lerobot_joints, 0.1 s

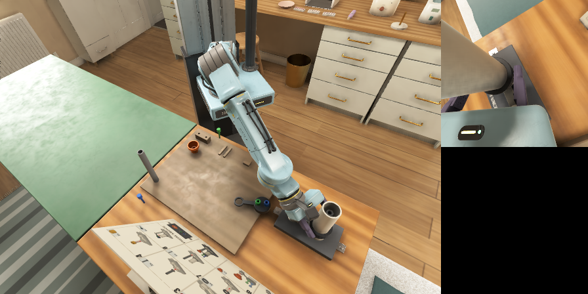R joints 21 60 29 74 -122 -3 -90, 834 -18 61, 77 25 -59, 30 -95 -1, 72. Torso joints 476. Camera 978 -270 701, -62 14 -77, 31 95 -8
{"j1.pos": 21.3, "j2.pos": 60.0, "j3.pos": 29.2, "j4.pos": 74.4, "j5.pos": -121.7, "j6.pos": -3.1, "j7.pos": -89.9, "grip.pos": 100, "t1.pos": 476.2}

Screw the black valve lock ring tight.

{"j1.pos": 19.2, "j2.pos": 62.1, "j3.pos": 22.8, "j4.pos": 66.3, "j5.pos": -122.2, "j6.pos": -22.8, "j7.pos": -84.5, "grip.pos": 100, "t1.pos": 476.2}
